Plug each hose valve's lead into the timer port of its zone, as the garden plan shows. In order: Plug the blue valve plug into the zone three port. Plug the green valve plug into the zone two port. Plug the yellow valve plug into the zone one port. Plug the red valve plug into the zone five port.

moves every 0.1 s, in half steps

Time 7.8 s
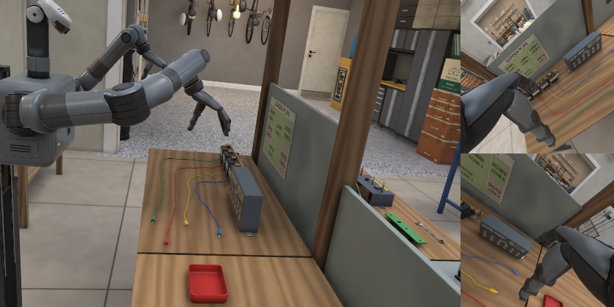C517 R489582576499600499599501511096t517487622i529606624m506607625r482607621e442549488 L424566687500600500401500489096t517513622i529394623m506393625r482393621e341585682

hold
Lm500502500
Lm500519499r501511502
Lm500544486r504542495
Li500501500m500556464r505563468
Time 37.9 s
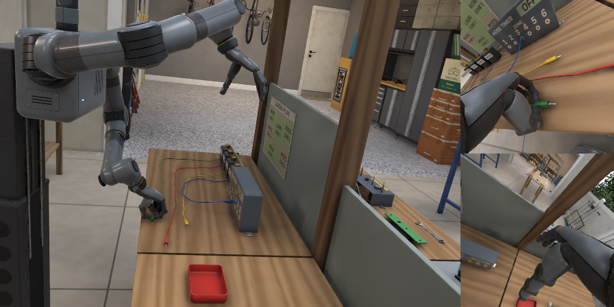C517 R513545554499600499600501495096t517487622i529606623m506607625r482607621e452512475 L448672578500600496418498443000t516466607i525445608m506456568r487460560e393598646

L503490503499496501500i499512493m500500497r500499498
L505480506497492503500
L514470512496482504500
L519464518494476505500m500499498r500499499e500498503
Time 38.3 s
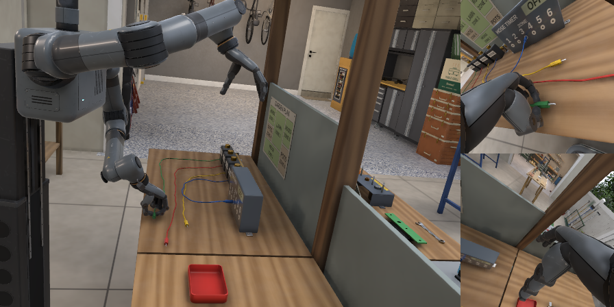C517 R513545554499600499600501495096t517487622i529606623m506607625r482607621e452512475 L450668579499600493423495437000t516466607i525445608m506456565r487459558e393598646

L523464522491470505500e500498503
L526466525490468507500
L527472527491468508500
L528476525491468508500
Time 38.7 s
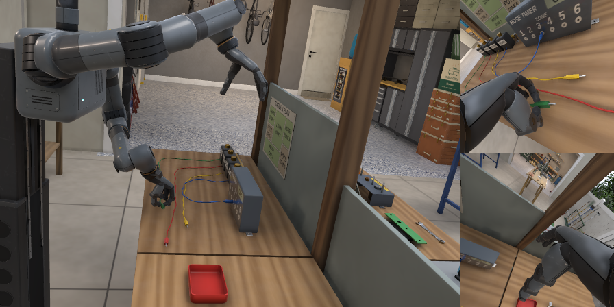C517 R513545554499600499600501495096t517487622i529606623m506607625r482607621e452512475 L455661584496599486439486422000t516466607i525445608m506455563r487458557e392598646

L528476525491466508500
L526478525491468508500
L526480525491468508500
L527482527490468507500e506504489
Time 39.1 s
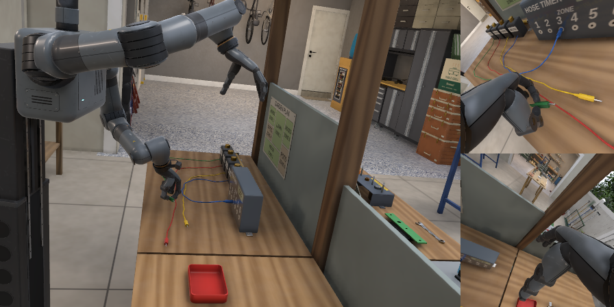C517 R513545554499600500600501495096t517487622i529606623m506607625r482607621e452512475 L461656590495597477462477411000t516466607i525445608m506455563r487458557e391599644

L527484527490466507500e508504490
L528488528493466507500
L528490528491468508500
L527490527491468508500
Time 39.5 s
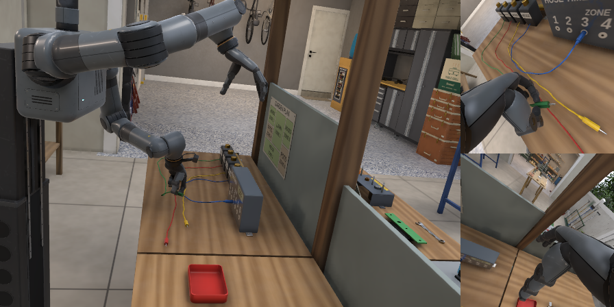C517 R513545554499600499600501495096t517487622i529606623m506607625r482607621e452512475 L467653596496595469486468406000t516466607i525445608m506455563r487458557e393601641

L527492527491468508500
L528496528491468508500
L528498528490468507500
L528502528490468507500
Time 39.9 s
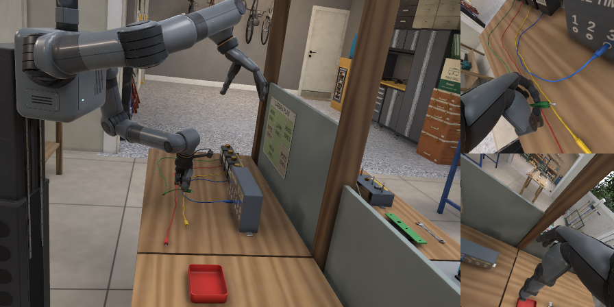C517 R513545554499600499600501495096t517487622i529606623m506607625r482607621e452512475 L474652601499592461511461409000t516466607i525445608m506455563r487458557e395602636

L528506528493466507500
L528506528493468507500
L528508528490468507500e525500488
L528512528490468507500
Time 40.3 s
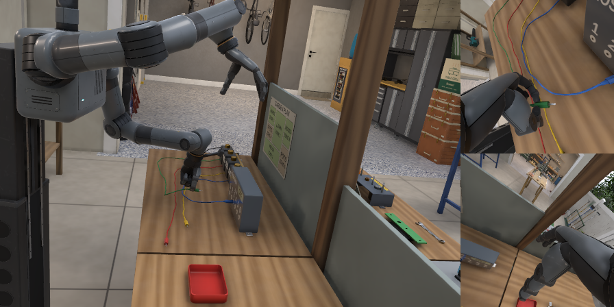C517 R513545554499600500600501495096t517487622i529606623m506607625r482607621e452512475 L480653607504589454536456418000t516466607i525445608m506455563r487458557e400603633

L530516530491468508500
L530520530491470508500
L527522527493474504500
L522524521494478503500
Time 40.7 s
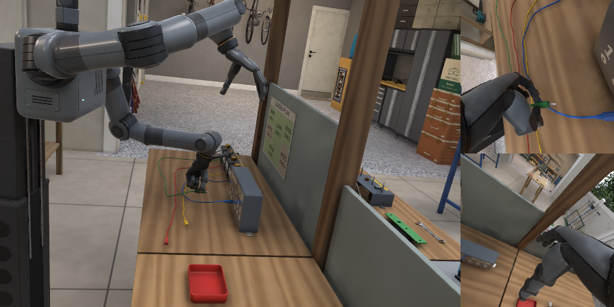C517 R513545554499600499600501495096t517487622i529606623m506607625r482607621e452512475 L487658613510586450555453431000t516466607i525445608m506455563r487458557e406602630

L513520515497486503500
L509514510499492501500
hold
L501502501
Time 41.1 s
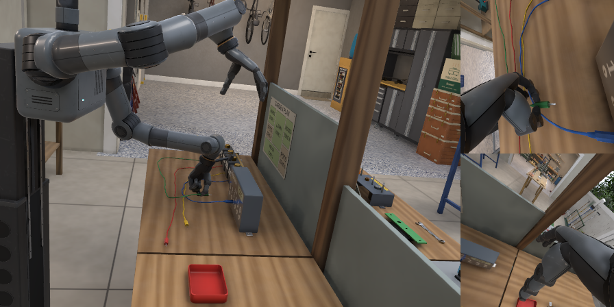C517 R513545554499600499600501495096t517487622i529606623m506607625r482607621e452512475 L490661615513585449561453436000t516466607i525445608m506455563r487458557e408602629

hold
hold
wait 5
L513500502
L527500503
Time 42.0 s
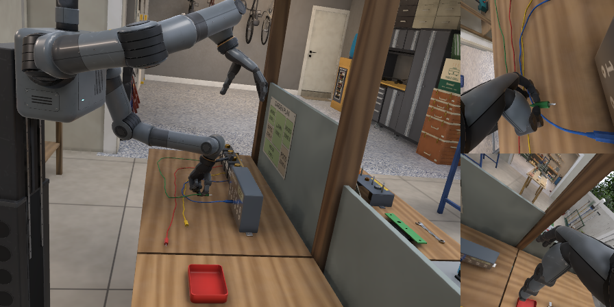C517 R513545554499600499600501495096t517487622i529606623m506607625r482607621e452512475 L491661616513585449561453436000t516466607i525445608m506455563r487458557e409602629

L539502505500502500500
L545504505
L551502505499502499500t504487494r500499499
L551500505
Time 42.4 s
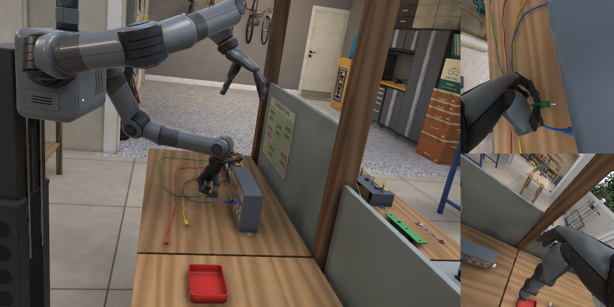C517 R513545554499600499600501495096t517487622i529606623m506607625r482607621e452512475 L500662617512585449560452436000t516466607i525445608m506455563r487458557e419598628

L542500508501502499500
L531500504
L521498502500500500500
L514498501
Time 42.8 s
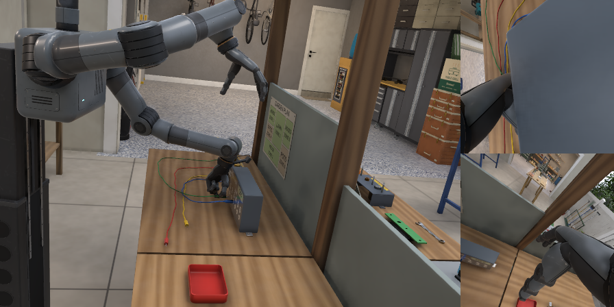C517 R513545554499600499600501495096t517487622i529606623m506607625r482607621e452512475 L508662618512585449559453435000t517466607i525445608m506455563r486457556e427594626

L513500502
L510502502
L510498502
L508498500
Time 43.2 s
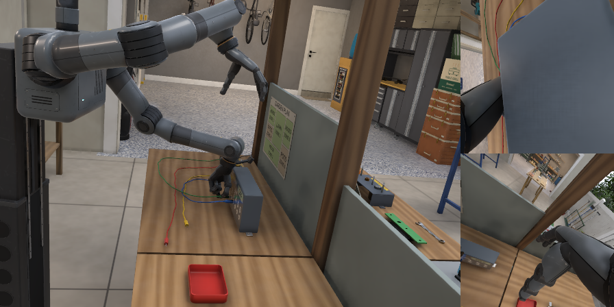C517 R513545554499600499600501495096t517487622i529606623m506607625r482607621e452512475 L510662618512585449559453435000t517466607i525445608m506455563r486457556e430593626

L508498500
L511498501
hold
hold
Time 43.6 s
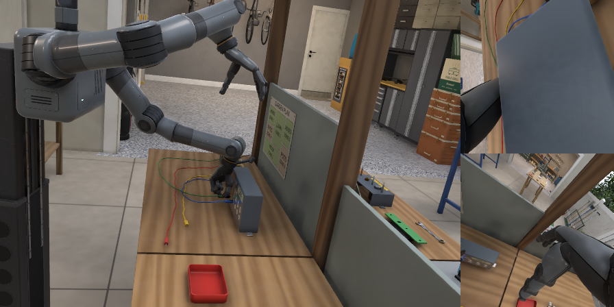C517 R512545554499600499600501495096t517487622i529606623m506607625r482607621e452512475 L511661619512585449559453435000t517466607i525444608m506455563r486457556e431592625

hold
hold
L506498497500498494500t505485493i499515490
L507498499502494490500t506480489i499519486
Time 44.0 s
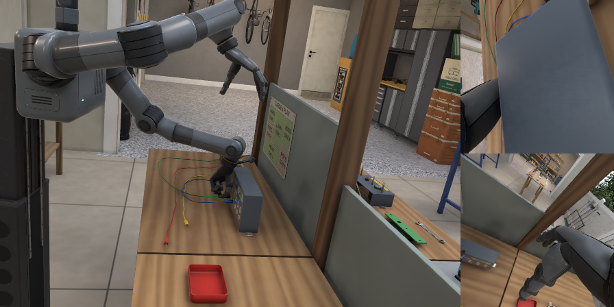C517 R513545554499600499600501495096t517487622i529606623m506607625r482607621e452512475 L511661618513585449559452435000t516466607i525444608m506455563r486457556e431592625

L508498500502492487500t506479488i499520485
L511498501504492486500t506478488i498521485
L516498499502494487500i498522484e488504508
L518496499501496489500
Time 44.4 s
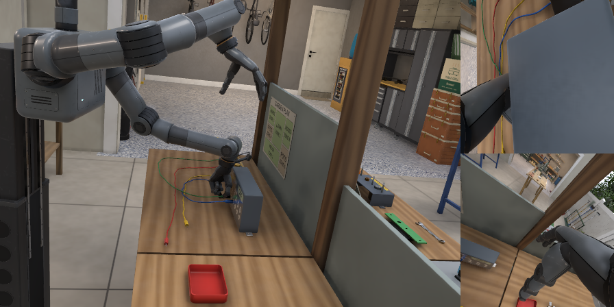C517 R512545554499600500600501495096t517487622i529606623m506607625r482607621e452512475 L512662618523584451559448438000t516464606i525444608m506455563r486457556e427594626

L521494500502496490500
L521496500502496493500
L521496497500496492500
R503502497 L520494495500496492500
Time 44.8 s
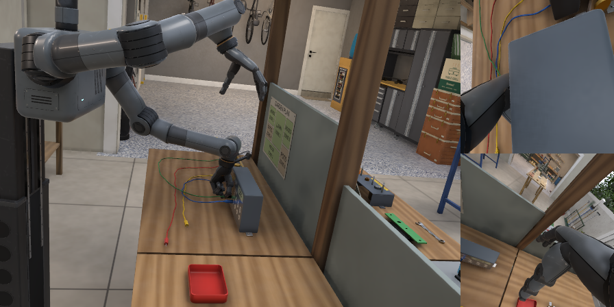C517 R512545554499600499600501495096t517487622i529606623m506607625r482607621e452512475 L514662619529583453558446440000t514463606i525444609m506455563r486457556e426595627

L520492495
hold
L520494495t507481488i498522484
hold
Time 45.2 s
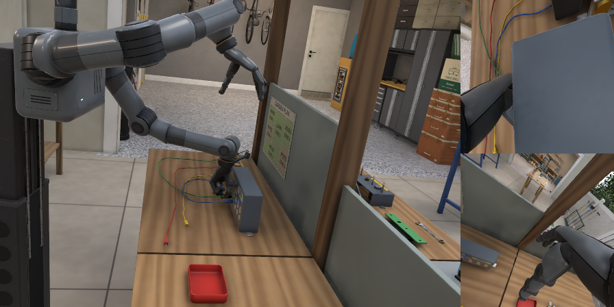C517 R512545554500600499600500495096t517487622i529606623m506607625r482607621e452512475 L515661619531583454558445440000t513462606i525444609m506455563r486457556e425595627

L520494495502502496500
L522492494
L523492495500500494500
L524492494
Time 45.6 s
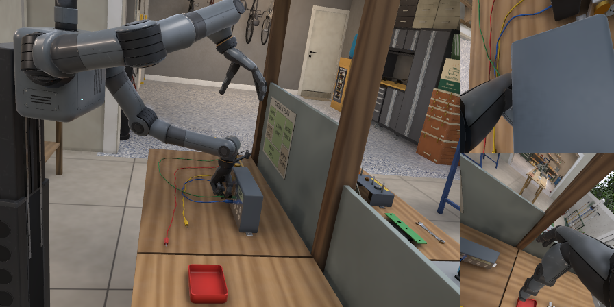C517 R512545554500600499600500495096t517487622i529606623m506607625r482607621e452512475 L515661619532583454558444440000t512461605i525444609m506455563r486457556e425595627

L523492493500500494500
L516494494
L507494493
L500496494
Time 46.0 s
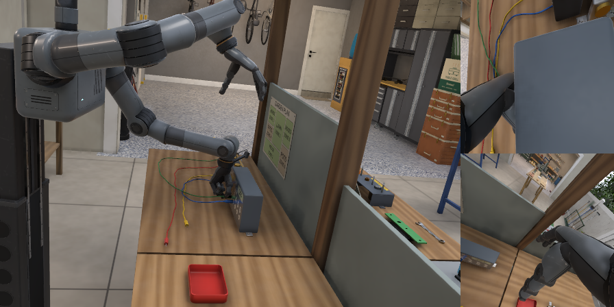C517 R512545554500600499600500495096t517487622i529606623m506607625r482607621e452512474 L515661619534582455557444441000t512461605i525444609m506455563r486457556e424596627

L495498494
R500500497 L493498495
L493498495
hold
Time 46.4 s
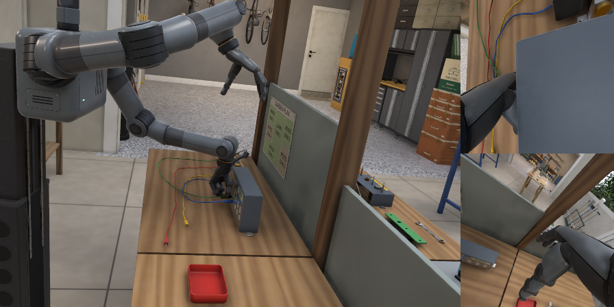C517 R513545554499600499600501495096t517487622i529606623m506607625r482607621e452512474 L515662619534582454557443440000t513462606i525444609m506455563r486457556e422597627

hold
L499498499 B500500500
R496498498
hold
hold
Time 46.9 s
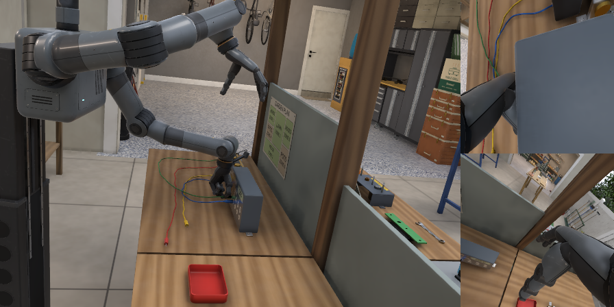C517 R513545554499600499600501494096t517487622i529606623m506607625r482607621e452512474 L515662619534582454557443440000t513462606i525444609m506455563r486457556e423597627

L499498499
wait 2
L499498499
L499498499500500500500t506486492i499516490
Lt502496498i500505498
Lt500501500i500499500
Lt500501500
Lt500501500i500499500
Lt500502499i500498499
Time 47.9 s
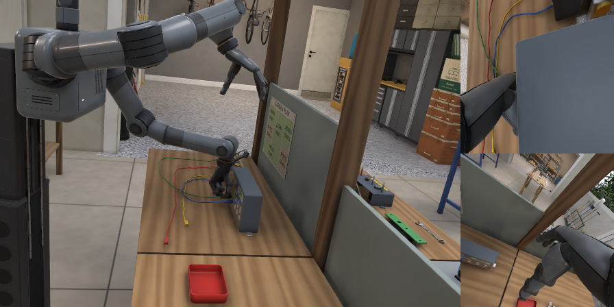C517 R513545554499600499600501495096t517487622i529606623m506607625r482607621e452512474 L515662619534582454557443440000t512465606i525442609m506455563r486457556e423597627

Lt501507501i500494499m500501502r500501502
Lt504510501i501491499m500501506r500502506
Lt504507501m500502507r500503507
Li500497501m500501507r500502506
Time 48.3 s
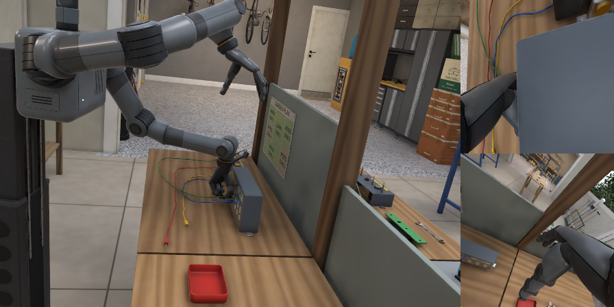C517 R513545554499600499600501494096t517487622i529606623m506607625r482607621e452512474 L514662619534582454557443440012t516473607i526433608m506457569r487460562e422597627

L497498500t502501501i500499501m500500506r500500505
L490488498
L479476492501504499500t501501501i500499500
L470464484506514497500r500500501
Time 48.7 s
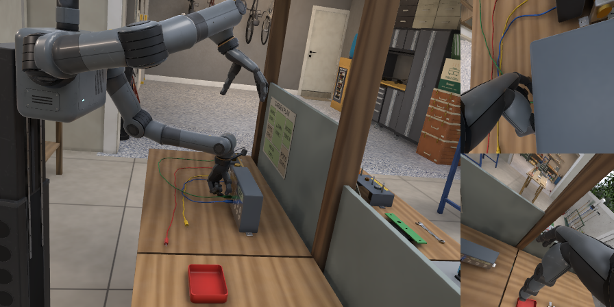C517 R513545554499600499600501494096t517487622i529606623m506607625r482607621e452512474 L511658617533582454555443438013t517474608i526433609m506456574r487459566e420598628

L466460477509522498500t500501500m500500501
L466468471511528498500
L472478469513532496500
L476486470513534496500t500501500
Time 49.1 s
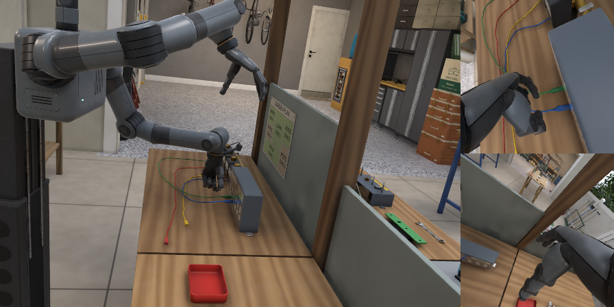C517 R513545554499600500600501495096t517487622i529606623m506607625r482607621e452512474 L504652611526586455538448423014t517475608i526432609m506456575r487460566e413600630

L479490471511534498500
L480492472511534498500
L482494471513534496500e491498519
L482496471513534496500
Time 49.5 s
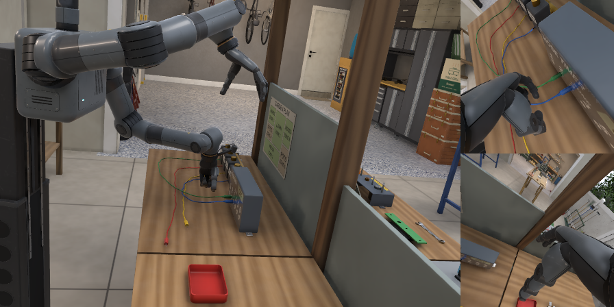C517 R513545554499600499600501495096t517487622i529606623m506607625r482607621e452512474 L499650605517589459515456411015t517475608i526432609m506456575r487460566e410600633

L480496472513534496500
L482498471513534496500
L480500469511534498500
L480500469511534498500
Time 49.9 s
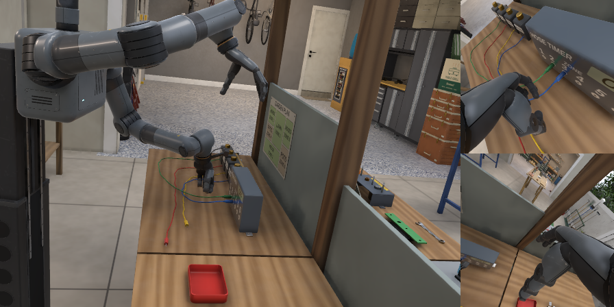C517 R513545554499600499600501495096t517487622i529606623m506607625r482607621e452512474 L495650599509593464490465407015t517475608i526432609m506456575r487460566e408600636

L482502471513534496500
L482504471513532496500
L479506471512532495500
L479508471512534495500e499492517
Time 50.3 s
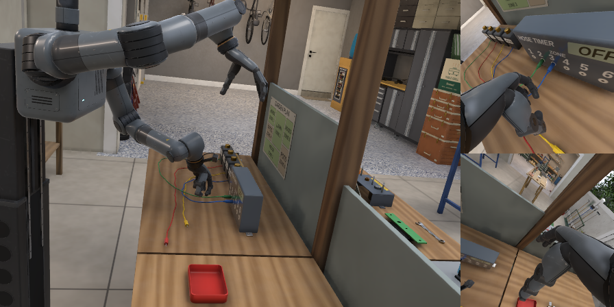C517 R513545554499600499600501495096t517487622i529606623m506607625r482607621e452512474 L490651593504596472466475409015t517475608i526432609m506456575r487460566e407599638

L479510471513534496500
L482510471511534498500
L480512469511534498500
L480512469513534496500
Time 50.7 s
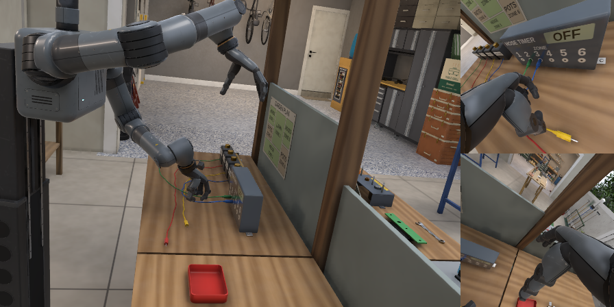C517 R513545554499600499600501495096t517487622i529606623m506607625r482607621e452512474 L486654587500598481443485419015t517475608i526432609m506456575r487460566e407598640

L479514471513532496500
L479516471512532495500
L479520471510532496500
L481520474510528499500e510494505
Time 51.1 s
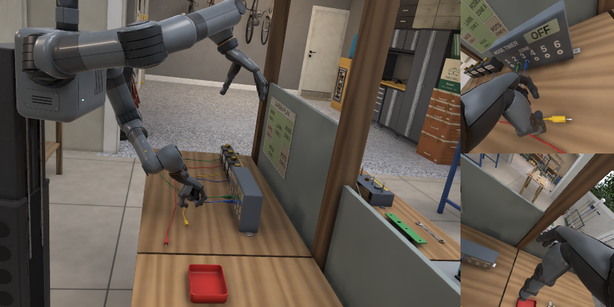C517 R513545554499600499600501495096t517487622i529606623m506607625r482607621e452512474 L481658581500600490425493434015t517475608i526432609m506456575r487460566e408598641

L484522479509524498500
L490524482507520496500
L489524485506516497500
L493516490503510500500
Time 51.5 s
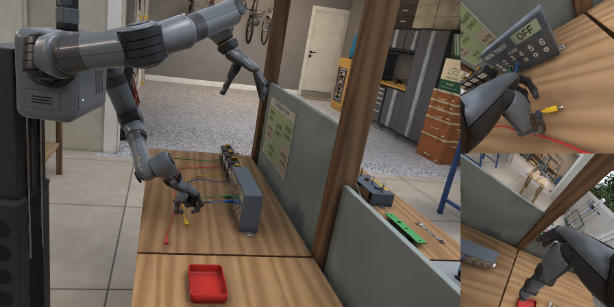C517 R513545554499600499600501495096t517487622i529606623m506607625r482607621e452512474 L479663577501600496416498445015t517475608i526432609m506456575r487460566e409597641

L496510496501506501500
L497504497500502500500
hold
hold
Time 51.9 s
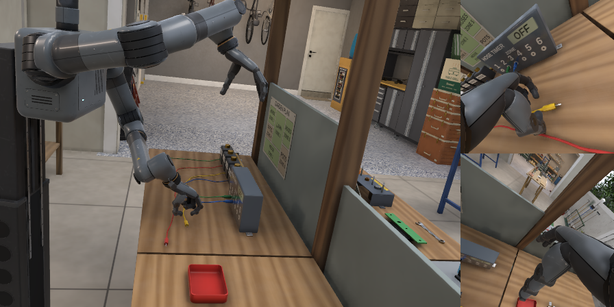C517 R513545554499600499600501495096t517487622i529606623m506607625r482607621e452512474 L478664577500600496416498446015t517475608i526432609m506456575r487460566e409597641

L500502500500498500500
L500510500500488500500
L500520500500476500500
L500528500500474500500
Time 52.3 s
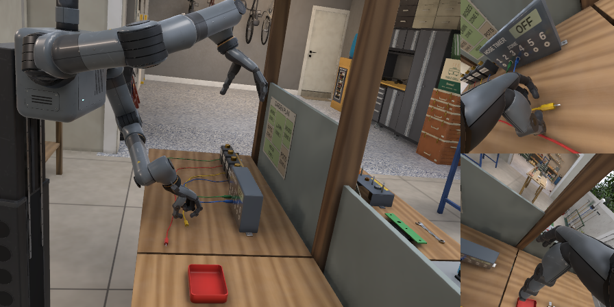C517 R513545554499600499600501495096t517487622i529606623m506607625r482607621e452512474 L478667577501600496422498437015t517475608i526432609m506456575r487460566e409599637

L500530500500480500500
L500526500500488500500
L500518500
L500512500
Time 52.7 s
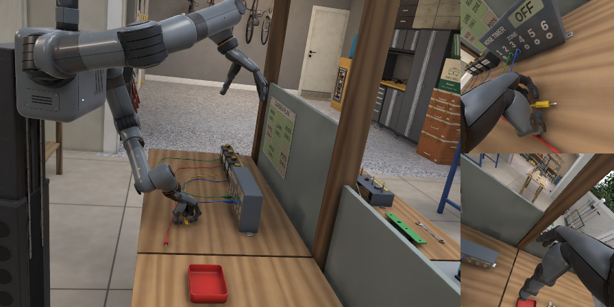C517 R513545554499600499600501495096t517487622i529606623m506607625r482607621e452512474 L478672577501600496427498431014t517475608i526433609m506456575r487460566e408601633

L500508500
Li500499500
hold
Lt500497500i500502500
Lt500495500i499504501
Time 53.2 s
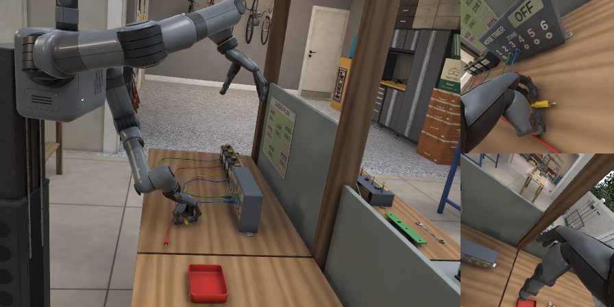C517 R513545554499600499600501495096t517487622i529606623m506607625r482607621e452512474 L479672577501600496427498431014t517475607i526433608m506456575r487460566e408601633

hold
Li499504500
Li499504500
Lt500499500i499504500
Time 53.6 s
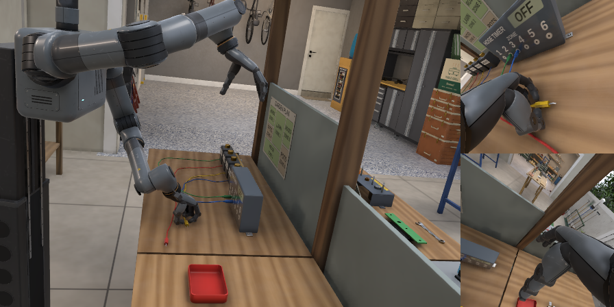C517 R513545554499600499600501495096t517487622i529606623m506607625r482607621e452512474 L479672577502600496427498431007t517470607i525438608m506456575r487460566e408601633

Lt500498501i499504501
Li499504501
Lt500497501i499504501
Lt500497500i499505500
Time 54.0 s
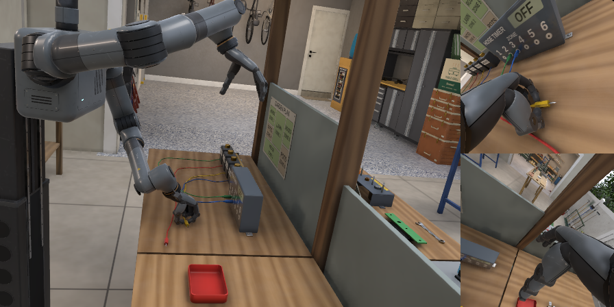C517 R513545554499600500600501494096t517487622i529606623m506607625r482607621e452512474 L479672576502600496427498431003t517469608i525442609m506456575r487460566e408601633

Lt500501500i500501500
Lt501496498i500504497m500500499r500500499
Lt502490495i500509494m500500497r500500497
Lt502486494i499512493
Li499511494m500500497r500500497
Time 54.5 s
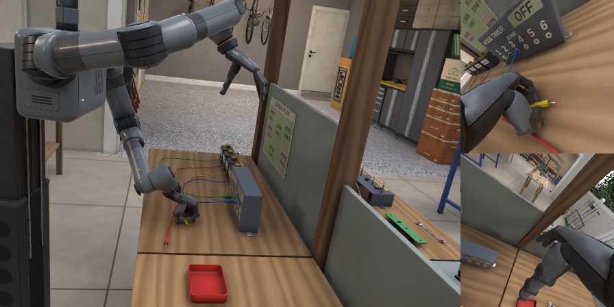C517 R513545554499600500600501494096t517487622i529606623m506607625r482607621e452512474 L479672576501600496427498431000t517467606i525445607m506456573r487459564e408601633

Lt502487495i499512494m500500497r500500497
Lt503487495m500500497
Lm500500497r500500497
Lm500500497r500500497
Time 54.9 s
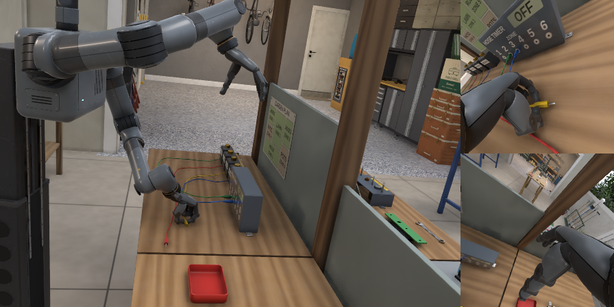C517 R513545554499600500600501494096t517487622i529606623m506607625r482607621e452512474 L479672576501600496427498431000t516466606i525445608m506456569r487459561e408601633

L499502501
L500492506499496501500m500500497r500499498e505498506
L501480510497490503500
L503466519496482504500m500500497r500499498
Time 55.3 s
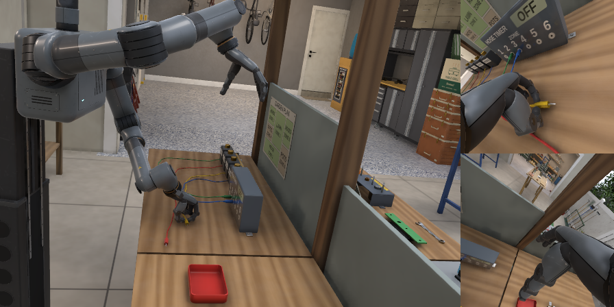C517 R513545554499600499600501495096t517487622i529606623m506607625r482607621e452512474 L479670577501600495430497429000t516466607i525445608m506456566r487459558e408601634

L504460529491474505500
L507458534490468507500
L507464537488466508500t504487494m500499499r500499499
L508468539488466508500
